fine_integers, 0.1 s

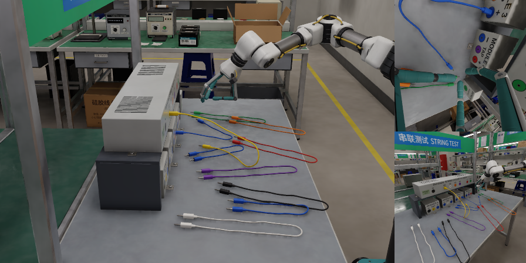R 706 -432 894, 54 -21 -82, 76 -31 58, 25, tips 0 -16 168, 17 10 200, -17 10 200. Base. Camera 674 1190 1460, 4 -92 -40, -100 -4 0
70597,-43204,89367,21512,14532,4656,2484,0,-1643,16763,1717,991,19950,-1745,1019,19969,0,0,0

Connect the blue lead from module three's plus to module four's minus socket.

70094,-45428,89360,21631,14343,4568,2482,0,-1625,16781,1765,932,19900,-1821,958,19919,1,3,-1
